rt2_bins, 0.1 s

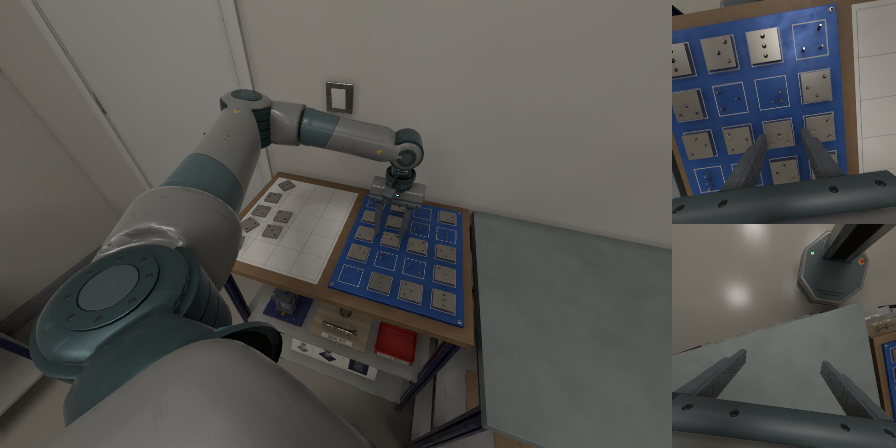R 519 -345 251, 0 0 -100, 0 100 0, 128. L 587 296 50, 1 0 -100, -42 91 -1, 58. Base. Head 44 44. Camera 115 56 580, 51 49 -70, 69 -72 0

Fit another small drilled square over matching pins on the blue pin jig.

0 128 128 128 128 128 128 0 119 141 129 127 129 130 139 128 128 128 128 128
